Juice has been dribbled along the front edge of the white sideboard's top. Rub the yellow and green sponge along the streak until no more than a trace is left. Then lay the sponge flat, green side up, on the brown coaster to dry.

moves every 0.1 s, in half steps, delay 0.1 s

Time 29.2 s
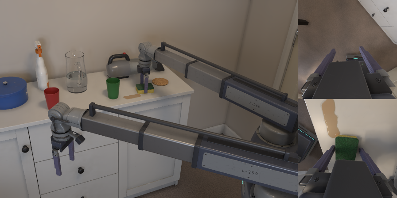C531 R507713640500600500474500597080e523650621 L433713476500600500534500594080e457650467

hold
hold
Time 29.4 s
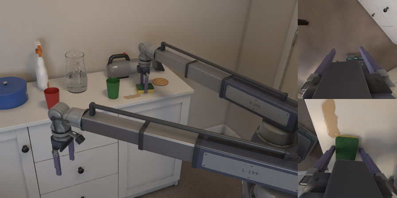C531 R507713640500600500474500597080e523650621 L433713475500600500534500594080e457650467

R501496498500500500460
R501496498500500500460
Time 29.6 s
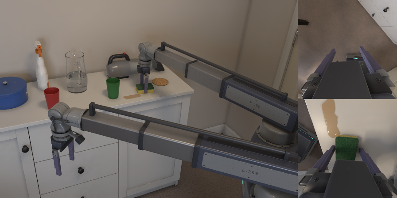C531 R507713640500600500474500597080e523650621 L433713475500600500534500594080e457650467

R501496498500500500460
hold
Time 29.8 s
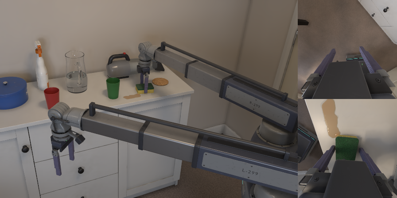C531 R507713640500600500474500597080e523650621 L433713475500600500534500594080e457650467

hold
R502496501500500500464
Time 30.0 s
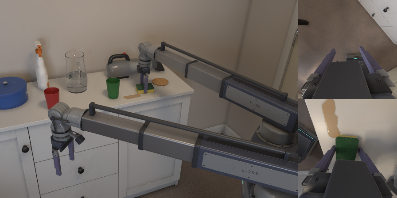C531 R507713639500600500474500597065e523650621 L433713475500600500534500594080e457650467

hold
hold
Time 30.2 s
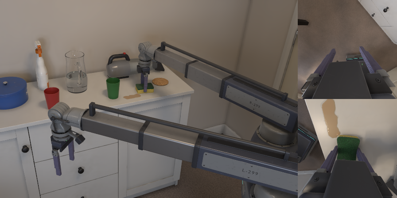C531 R507713640500600500474500597049e523650621 L433713475500600500534500594080e457650467

R501498498
hold
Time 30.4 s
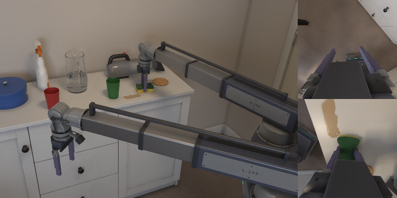C531 R507713640500600500474500597041e523650621 L433713475500600500534500594080e457650467

hold
R501498498500500500495
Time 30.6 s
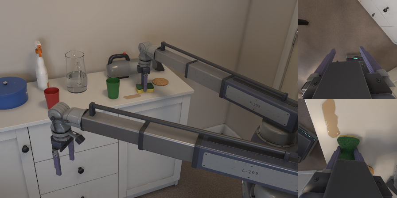C531 R507713640500600500474500597041e523650621 L433713475500600500534500594080e457650467

hold
hold
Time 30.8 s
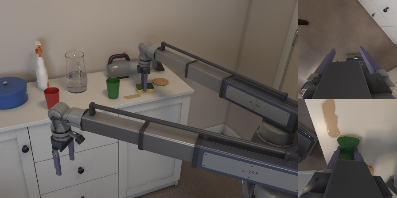C531 R507713640500600500474500597040e523650621 L433713475500600500534500594080e457650467

R501500498 L501500498
R500504500 L501504498
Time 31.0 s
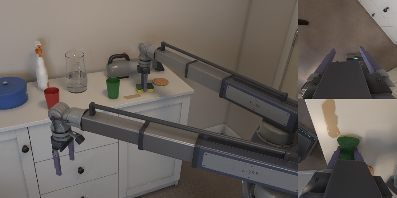C531 R507713640500600500474500597040e523650621 L433713475500600500534500594080e457650467

R500508500 L501508498
L500506500
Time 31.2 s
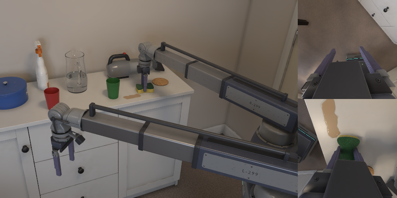C531 R507714640500600500474500597040e523651621 L433714475500600500534500594080e457651467

hold
hold
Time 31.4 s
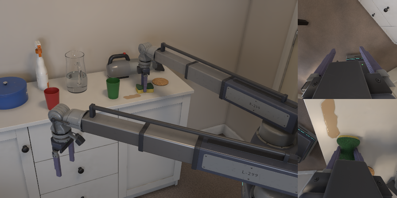C531 R507714640500600500474500597040e523652621 L433714475500600500534500594080e457652467

R500500481500494500500
R497500461500488500500
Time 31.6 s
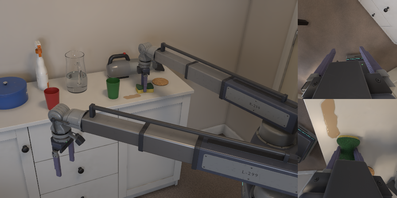C531 R507714639500600500474500597040e523652621 L433714475500600500534500594080e457652467

R486498440500482500500
R473498428498480499500
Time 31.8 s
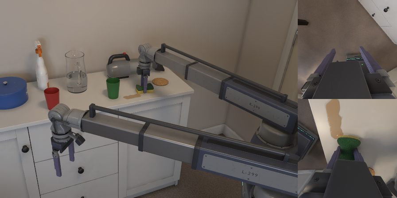C531 R507714636500600501470499595040e523652618 L433714475500600500534500594080e457652467

R453498430497480501500
R439498440497482501500
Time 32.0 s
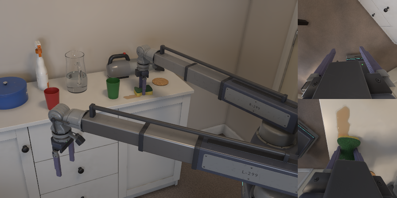C531 R504714630500600501463499593040e522652612 L433714475500600500534500594080e457652467

R427498448
R427498455
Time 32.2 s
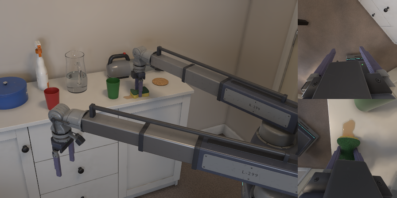C531 R498714624500600500459500591040e518652608 L433714475500600500534500594080e457652467

R437498462
R458498474499498502500
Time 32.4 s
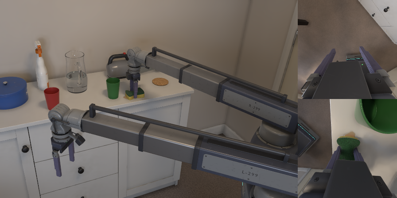C531 R490714620500600500458500591040e509652603 L433714475500600500534500594080e457652467

R490498492
R519498511
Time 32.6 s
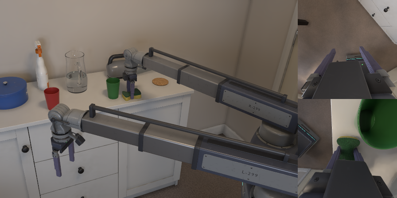C531 R489714619500600500457500590040e508652602 L433714475500600500534500594080e457652467

R547498528
R565498538
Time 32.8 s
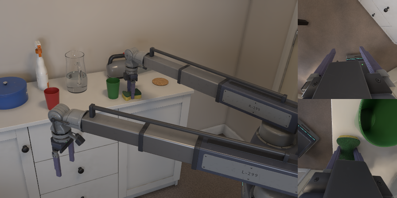C531 R491714620499600500457500590040e511652604 L433714475500600500534500594080e457652467

R564498536
R549498528
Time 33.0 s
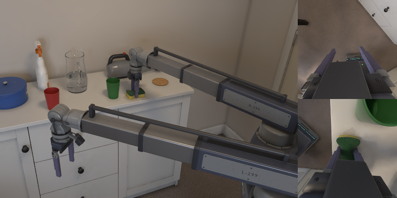C531 R497714624499600500457500590040e516652607 L433714475500600500534500594080e457652467

R529498515
L501498498
